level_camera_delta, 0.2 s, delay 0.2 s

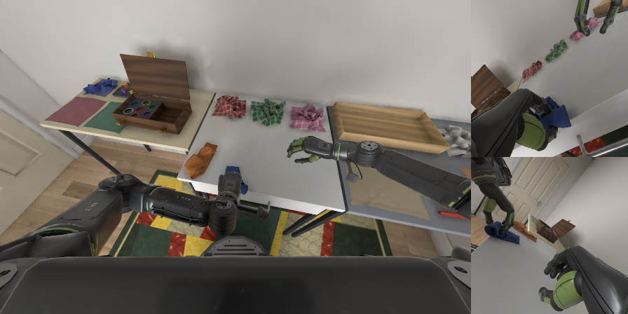R 230 510 353, -44 87 21, -78 -49 39, 24, tips 15 27 124, 21 66 125, 4 67 125, -13 67 122, -27 68 110. L 0 561 249, 3 97 26, -10 26 -96, 12, tips 15 -37 122, 21 -63 125, 4 -65 124, -13 -60 121, -28 -62 110. Base. Head 0 55. Camera 1361, 0 82 57, 100 0 0

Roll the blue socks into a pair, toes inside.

R500500500500500500499t500500500i500500500m500500500r500500500l500500500 L500497501470500504488t501491497i499511498m500502499r500500500l500502500 B500500500 E499500
